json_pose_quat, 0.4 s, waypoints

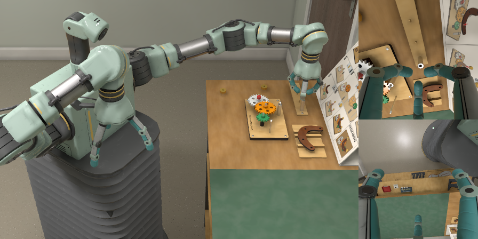R 334 -188 311, 0 0 -100, 0 100 0, 142, tips 0 -82 147, 71 41 147, -71 41 147. L 502 585 76, -1 -1 -100, 63 78 -1, 25, tips 0 21 133, 18 -10 133, -18 -10 133. Base. Camera 1037 -872 1163, -47 63 -63, 81 59 -1
{"right": {"position": [0.334, -0.188, 0.311], "rotation": [0.001, 0.000, -1.000, 0.000], "gripper": 0.142, "thumb": [0.000, -0.082, 0.147], "index": [0.071, 0.041, 0.147], "middle": [-0.071, 0.041, 0.147]}, "left": {"position": [0.502, 0.585, 0.076], "rotation": [0.001, -0.335, -0.942, 0.006], "gripper": 0.025, "thumb": [0.000, 0.021, 0.133], "index": [0.018, -0.010, 0.133], "middle": [-0.018, -0.010, 0.133]}, "base": [0.000, 0.000, 0.000]}

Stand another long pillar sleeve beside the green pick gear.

{"right": {"position": [0.333, -0.189, 0.311]}, "left": {"position": [0.506, 0.591, 0.058], "rotation": [0.001, -0.330, -0.944, 0.002], "gripper": 0.026}}
